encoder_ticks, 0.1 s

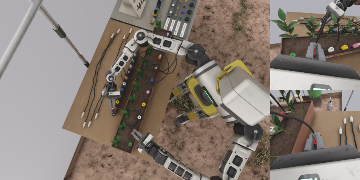R joints 75 57 -94 76 -39 40 -74, 569 -237 113, 40 71 -59, 87 -49 0, 11. L joints 85 34 -97 93 -77 27 -21, 525 -25 180, 29 -77 -57, -94 -35 0, 11. Torso joints 470. Base. Camera 491 -79 1135, -10 -17 -98, -87 50 0
2904,2695,975,2915,1603,2500,1203,11,3014,2432,944,3109,1170,2351,1804,11,470,0,0,2048

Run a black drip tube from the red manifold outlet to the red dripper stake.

2904,2694,975,2914,1603,2501,1202,0,3013,2431,944,3107,1171,2351,1803,0,470,0,0,2048
